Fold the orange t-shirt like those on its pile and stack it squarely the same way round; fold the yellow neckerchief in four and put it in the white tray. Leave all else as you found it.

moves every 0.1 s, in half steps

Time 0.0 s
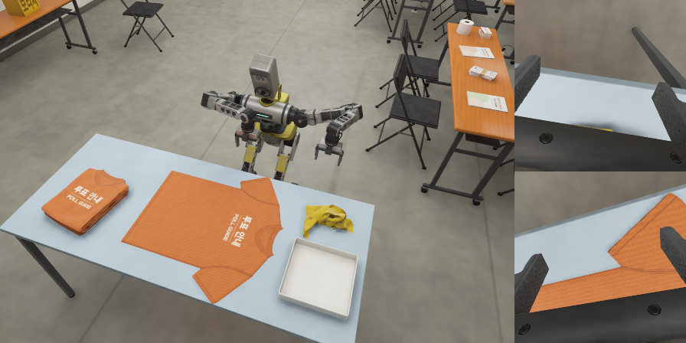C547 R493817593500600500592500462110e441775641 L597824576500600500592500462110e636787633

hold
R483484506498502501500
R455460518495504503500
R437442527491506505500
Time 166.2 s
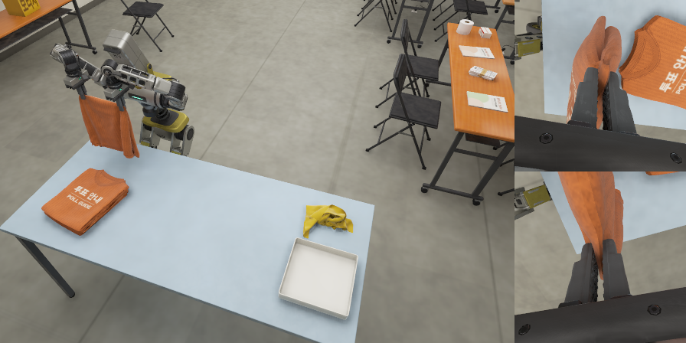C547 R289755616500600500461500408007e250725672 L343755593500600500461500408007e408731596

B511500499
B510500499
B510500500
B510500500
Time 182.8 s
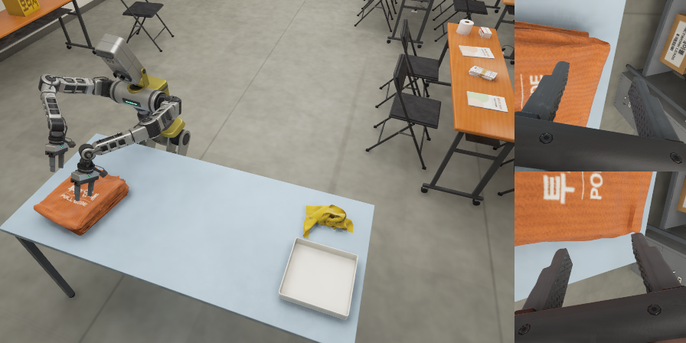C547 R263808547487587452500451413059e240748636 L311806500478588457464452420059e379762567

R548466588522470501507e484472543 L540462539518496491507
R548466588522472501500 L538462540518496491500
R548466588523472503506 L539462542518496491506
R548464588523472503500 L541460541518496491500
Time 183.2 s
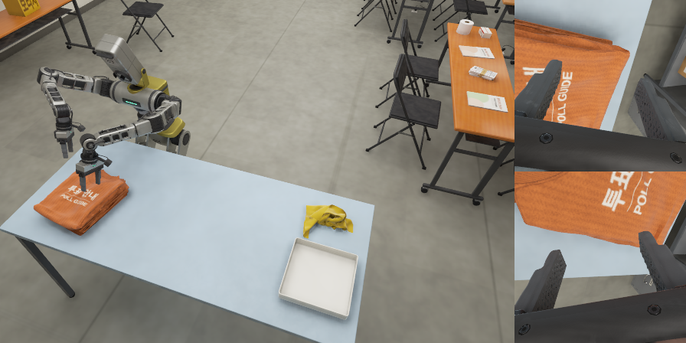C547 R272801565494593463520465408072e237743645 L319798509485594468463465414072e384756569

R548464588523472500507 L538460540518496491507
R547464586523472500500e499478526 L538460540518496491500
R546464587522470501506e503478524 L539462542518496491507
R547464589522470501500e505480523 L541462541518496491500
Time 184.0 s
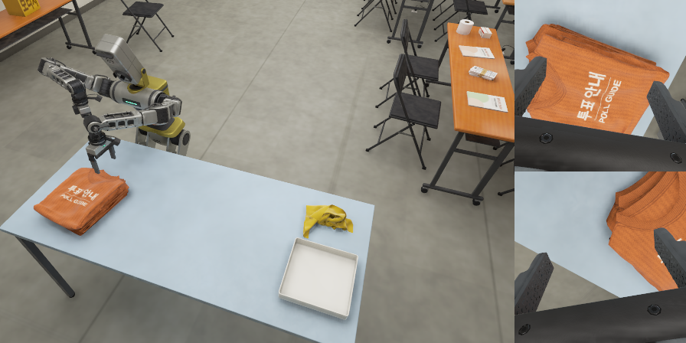C547 R292785603500600492557493418099e237735655 L336781527497600494466493406099e391747572

R543464582522472501500 L537462538516496492500
R527478552514482501500e512486504 L523478523510498494500
R511492519
R502500503
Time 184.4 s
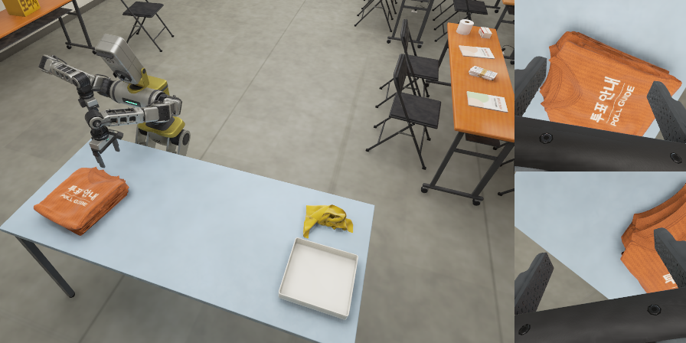C547 R296781612500600500565500424099e239732656 L340777531500600500467500406099e393744574

hold
L500500500 B499500500
B492500500
B478500500
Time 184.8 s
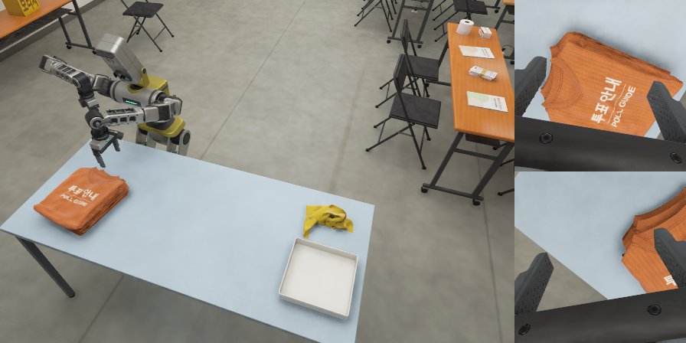C547 R297782613500600500565500424099e240732657 L340777532500600500467500406099e393744575

B463500499
B451500499
B444500499
B442500499
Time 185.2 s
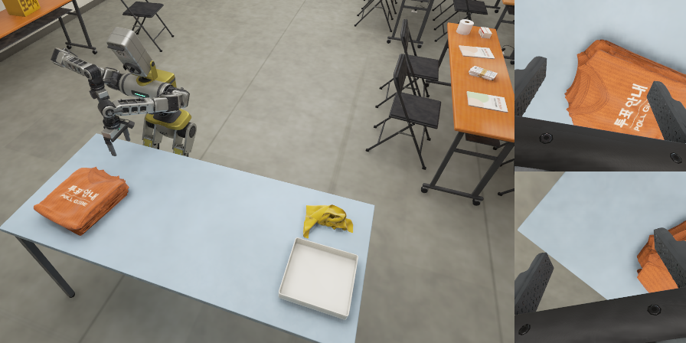C547 R305782633500600500565500424099e247732675 L348777552500600500467500406099e400744592

B446500499
B455500499
B468500499
B484500500
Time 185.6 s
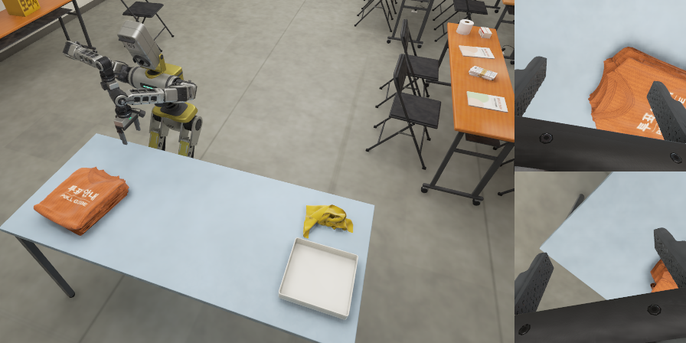C547 R312781650500600500565500424099e255732693 L355776569500600500467500406099e408744610

hold
hold
hold
hold
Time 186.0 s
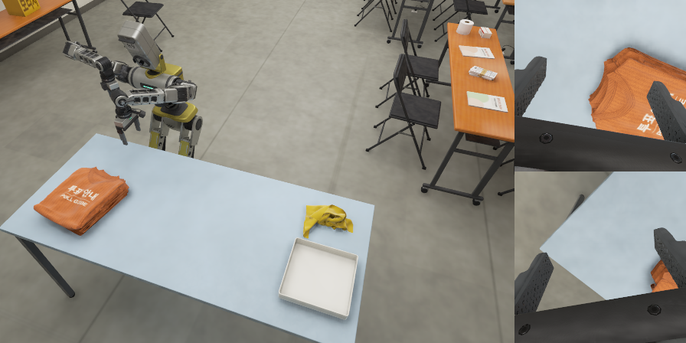C547 R312782649500600500565500424099e255732694 L355777568500600500467500406099e408745611

hold
hold
L497504499498500501492
L488526503487502506500
L477550505474504511489
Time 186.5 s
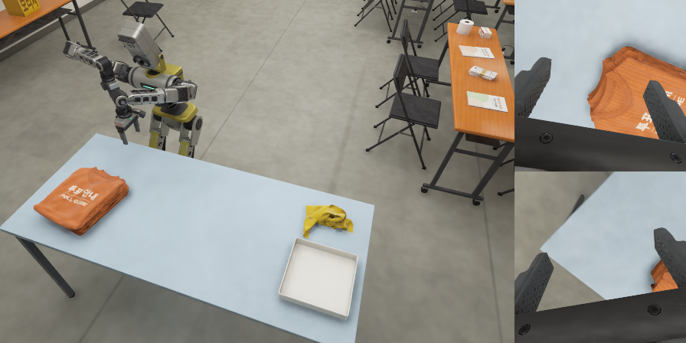C547 R312782650500600500565500424099e255732694 L354779569499600496466496406091e411745611

L471560506469504514500
L466560506468506517492
L466560506468506517500e539514499
L469560507469506514491
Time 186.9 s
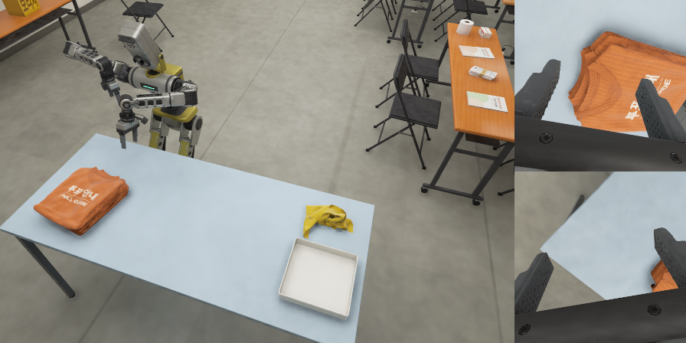C547 R312782650500600500565500424099e255732694 L347792570488595473465470411075e421749610

L470558509469504514500
L468558510470504516492
L467556508470506516500
L467558508469506514492
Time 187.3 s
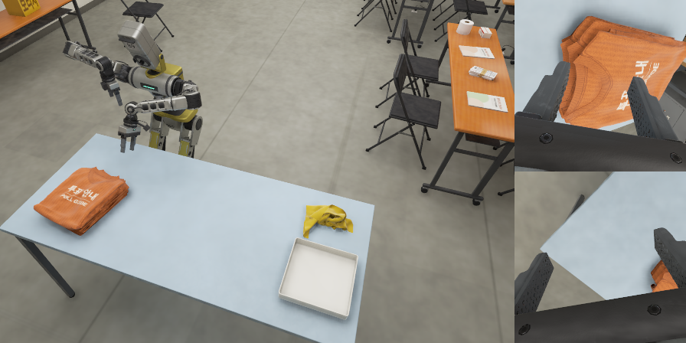C547 R312782650500600500565500424099e255732694 L340804571477585452466447422058e424753609

L470556509467506515500
L470556509467506515492
L468556510469504514500e476530484
L468556510469504514491e468538482
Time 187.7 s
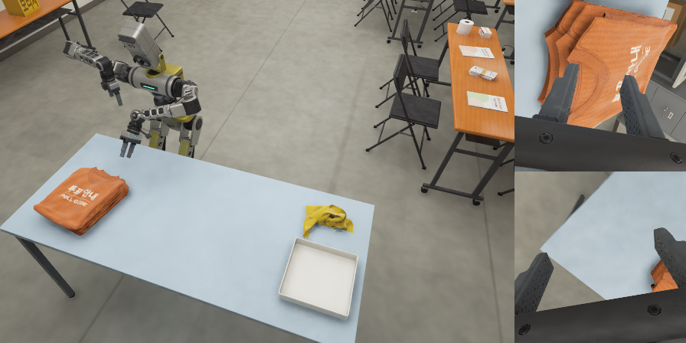C547 R312782650500600500565500424099e255732694 L334817573467568435470427439042e421759606

L468554510467506515500e467550480
L470552509470506516497e465558481
L477550505475504513500e470556485
L487550498482502509500e473552491
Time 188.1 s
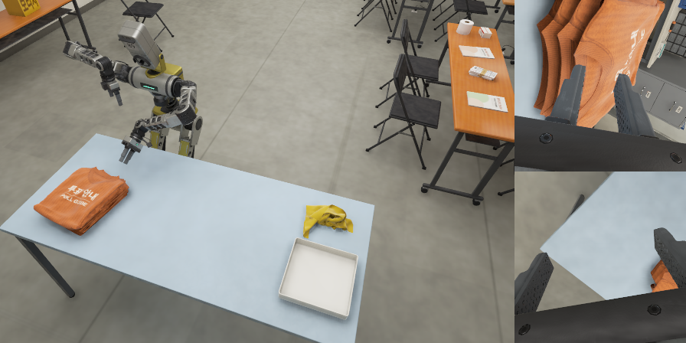C547 R312782650500600500565500424099e255732694 L328828575458549424476413457030e414770602

L491548494485500509500
L493548492486500508495
L491550496486500508500
L493546497488500507500
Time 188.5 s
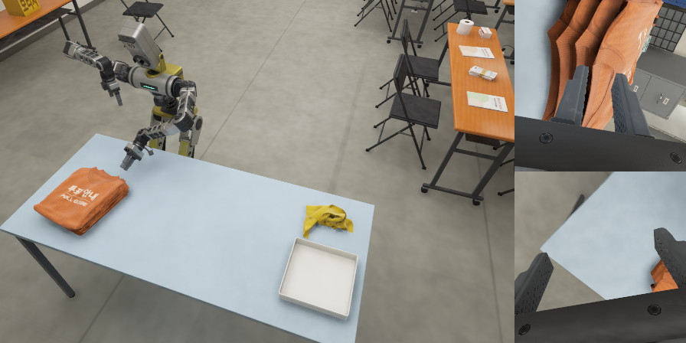C547 R312782650500600500565500424099e255732694 L326839574456538419482408466025e410781601

L496528498493500504500
hold
hold
L501500502
L500500500
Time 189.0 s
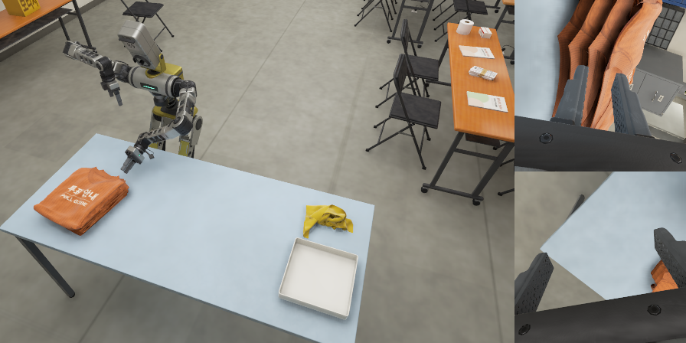C547 R312782650500600500565500424099e255732694 L325842574455535418484406469025e409785601

L495500491
L490502483e488496500
L488502479
L487500482
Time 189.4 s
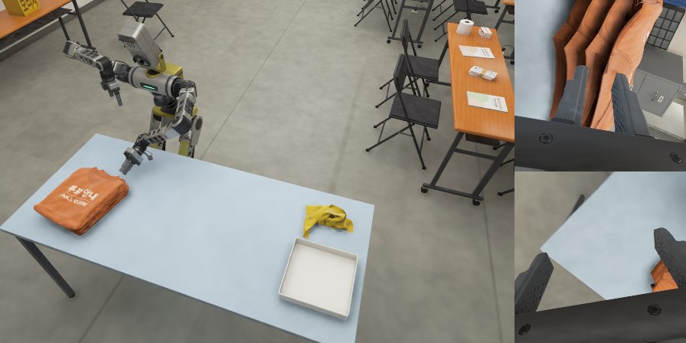C547 R312781650500600500565500424099e255732694 L324843571455535418484406469025e407784601

L487500482
L486502481
L487502478
L488500477
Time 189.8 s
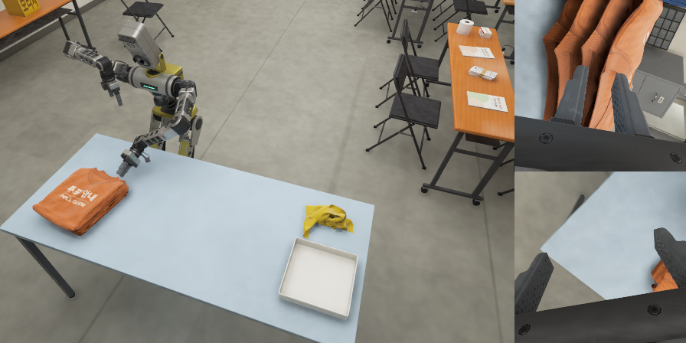C547 R312782650500600500565500424099e255732694 L321843567455535418484406469025e406785601

L487500475
L488500477
L492502486
L497502495
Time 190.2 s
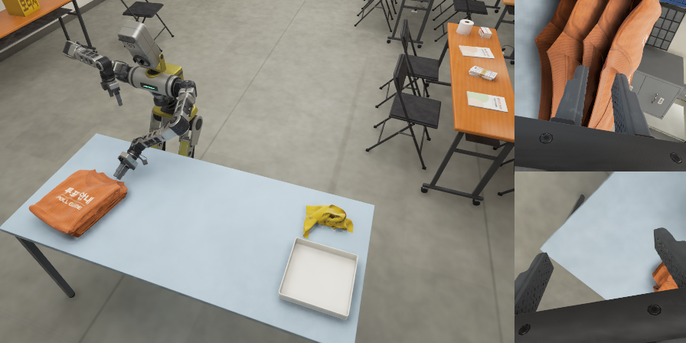C547 R312782650500600500565500424099e255732694 L319843562455535418484406469025e404785601

hold
hold
L500500500498500501475
hold
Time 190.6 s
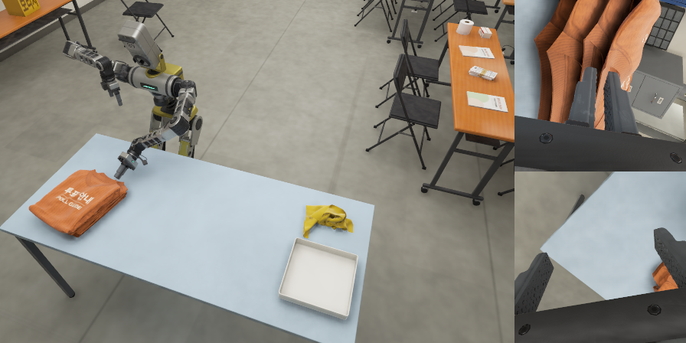C547 R312782650500600500565500424099e255732694 L319843562455534418484406470000e404785601

hold
hold
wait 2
L508500514500500500510e502490499
L518500529500500500515e509492499
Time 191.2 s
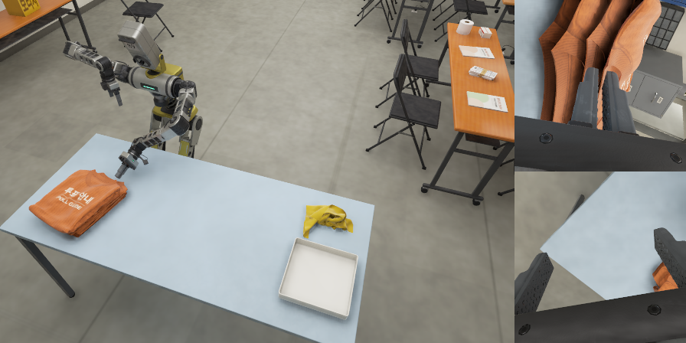C547 R312782650500600500565500424099e255732694 L320843564455534418484406470015e404785601

L521498534
L521498534500500500507
L522500536
L523492530502500499515
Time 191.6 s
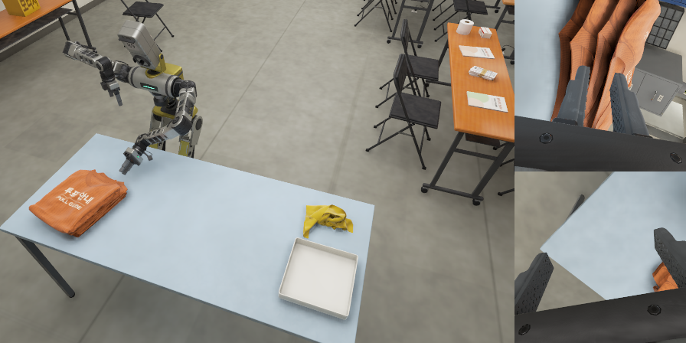C547 R312782650500600500565500424099e255732694 L324843572455534418484406470035e408785601

L524468516509500495500
L525442499515500491514e537436503
L526428493519500489500e545420508
L528426492521500488515
